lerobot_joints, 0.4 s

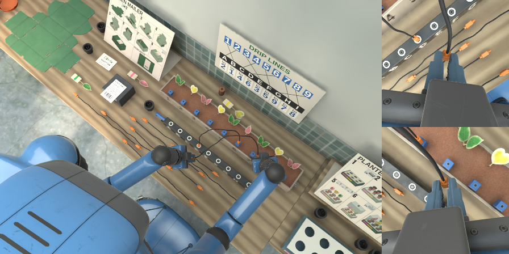R joints 3 17 92 21 -89 -48, 605 -161 198, 33 34 -88, 74 -67 2, 11. L joints -21 -14 122 5 -77 -27, 426 63 178, 45 -26 -85, -71 -69 -17, 11. Torso joints 802. Base. Camera 151 -167 1510, 27 23 -94, 64 -77 0
{"right_j1.pos": 2.6, "right_j2.pos": 16.6, "right_j3.pos": 91.9, "right_j4.pos": 20.6, "right_j5.pos": -89.0, "right_j6.pos": -47.6, "right_grip.pos": 12, "left_j1.pos": -21.2, "left_j2.pos": -13.9, "left_j3.pos": 122.0, "left_j4.pos": 4.6, "left_j5.pos": -76.8, "left_j6.pos": -27.2, "left_grip.pos": 12, "t1.pos": 802.1, "forward.pos": 0.0, "left.pos": 0.0, "turn_left.pos": 0.0}

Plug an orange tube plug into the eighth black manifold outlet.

{"right_j1.pos": 3.5, "right_j2.pos": 14.1, "right_j3.pos": 86.3, "right_j4.pos": 27.6, "right_j5.pos": -73.1, "right_j6.pos": -46.7, "right_grip.pos": 0, "left_j1.pos": -34.3, "left_j2.pos": -4.8, "left_j3.pos": 102.0, "left_j4.pos": -2.2, "left_j5.pos": -56.5, "left_j6.pos": -3.5, "left_grip.pos": 0, "t1.pos": 802.1, "forward.pos": 0.0, "left.pos": 0.0, "turn_left.pos": 0.0}
